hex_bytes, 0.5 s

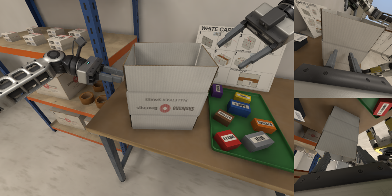R 249 144 362, -71 70 -3, 38 35 -86, 84. L -99 238 388, 97 25 -3, -3 0 -100, 35. Base. Head 10 41. Camera 420, 0 66 75, 100 0 0

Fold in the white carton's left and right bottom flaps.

6B2762746608A334B91CA8DA7C77C57FD7657F7DD1800800800800800
